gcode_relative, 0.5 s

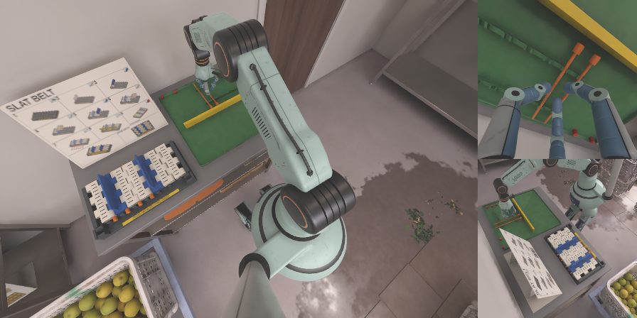R 643 -49 860, 0 1 -100, -1 100 1, 22, tips 0 -19 147, 16 10 146, -17 9 146. Base. Head -34 68. Camera 21 178 1481, 32 -21 -92, -55 -83 0

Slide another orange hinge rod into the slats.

G91 G1 X0.2 Y0.3 Z-30.2 A-0.4 B0.3 C-0.5 S22.5
